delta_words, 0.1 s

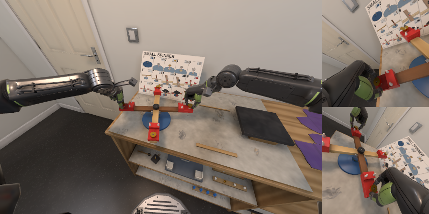R 154 376 409, 0 100 0, -70 0 71, 8, tips 16 31 124, 15 64 126, 6 44 65, -10 41 57, -22 41 52. L -204 377 420, 0 100 0, 20 0 -98, 19, tips 15 -23 124, 15 -71 125, 6 -43 74, -10 -40 66, -21 -39 59. Base. Head 3 44. Camera 511, 0 69 72, 100 0 0

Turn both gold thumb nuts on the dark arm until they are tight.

R right 1 away 1 cw 18 close 8t502516495i502484495m500500499r500500500l500500499 L right 1 ccw 18 close 1t500500500i500500500m500500499r500500500l500500499 B500500500
